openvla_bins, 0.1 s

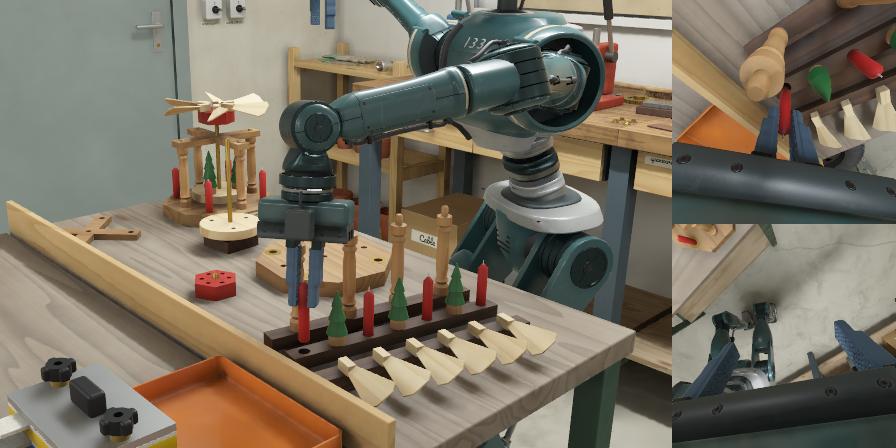R -30 -445 1769, 0 95 32, -28 -31 91, 110. L -40 89 994, -4 99 15, 98 7 -19, 13. Base. Camera 500, 1 -95 -32

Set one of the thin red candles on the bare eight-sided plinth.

128 128 128 128 128 128 255 128 109 122 128 128 128 1 128 128 128
